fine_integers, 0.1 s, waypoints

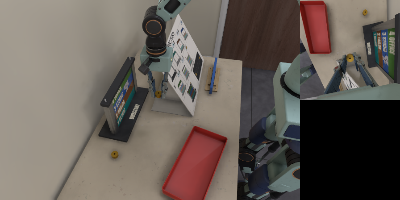R 495 57 207, 0 0 -100, 100 5 0, 25. Base. Camera 309 646 812, 24 -65 -72, -96 -29 -7
49546,5716,20692,21679,22696,35,2455,0,0,0

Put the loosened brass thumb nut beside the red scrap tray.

44778,5880,15020,22255,22134,12,12,-11,-31,2
